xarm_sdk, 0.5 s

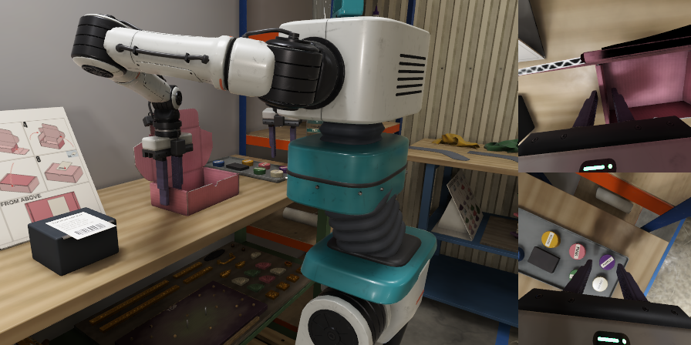R 453 -385 70, 6 -19 -98, -96 -28 0, 59. L 472 121 36, -1 0 -100, 5 -100 0, 34. Base. Camera -267 742 361, 57 -78 -26, -80 -59 1
right.set_servo_cartesian([452.8, -384.8, 69.7, -179.8, -11.3, -73.7])
right.set_gripper_position(393)
left.set_servo_cartesian([472.2, 121.3, 35.9, -179.8, 0.3, 2.6])
left.set_gripper_position(227)
base.move(0.0, 0.0, 0.0)

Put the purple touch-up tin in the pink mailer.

right.set_servo_cartesian([450.7, -387.5, 69.3, -180.0, -11.5, -74.4])
left.set_servo_cartesian([472.3, 121.4, 35.4, -179.8, 0.2, 2.6])
